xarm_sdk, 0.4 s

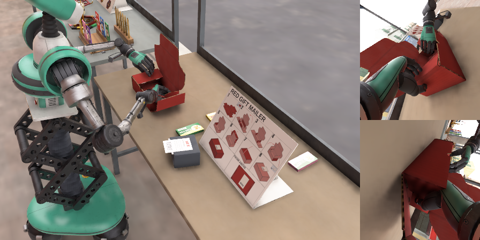R 527 -98 35, 86 -4 -50, -1 100 -10, 0, tips 17 40 124, 22 53 125, 3 50 125, -12 48 121, -27 48 108. L 508 118 78, 44 -35 -83, -9 90 -43, 38, tips 15 -22 124, 21 -77 125, 4 -73 125, -12 -71 122, -28 -73 109. Base. Camera -134 -1527 1111, 36 71 -61, 89 -46 0
right.set_servo_cartesian([526.8, -98.0, 35.3, -168.8, 59.3, -170.0])
right.set_gripper_position(0)
right.move_thumb(16.7, 40.1, 123.9)
right.move_index(21.6, 53.0, 125.5)
right.move_middle(3.3, 50.0, 125.4)
right.move_ring(-12.4, 47.7, 121.4)
right.move_little(-26.8, 47.5, 108.5)
left.set_servo_cartesian([507.7, 117.9, 78.4, -152.2, 21.1, -163.3])
left.set_gripper_position(334)
left.move_thumb(15.0, -22.1, 124.4)
left.move_index(21.1, -76.9, 125.2)
left.move_middle(4.1, -72.8, 125.0)
left.move_ring(-12.4, -70.6, 121.9)
left.move_little(-27.9, -72.8, 108.9)
base.move(0.0, 0.0, 0.0)

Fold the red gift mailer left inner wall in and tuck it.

right.set_servo_cartesian([529.0, -100.6, 25.2, -167.5, 62.3, -168.9])
right.move_thumb(20.1, 73.9, 105.7)
right.move_index(19.2, 33.4, 116.0)
right.move_middle(4.6, 41.1, 120.3)
right.move_ring(-11.6, 43.4, 119.4)
right.move_little(-26.7, 47.4, 108.4)
left.set_servo_cartesian([515.3, 112.7, 70.0, -166.6, 30.4, -168.6])
left.set_gripper_position(178)
left.move_thumb(15.9, -28.4, 123.5)
left.move_index(21.1, -73.7, 124.8)
left.move_middle(4.1, -71.6, 124.4)
left.move_ring(-12.4, -70.5, 121.9)
left.move_little(-27.8, -72.6, 108.9)
base.move(0.1, -0.1, 0.0)
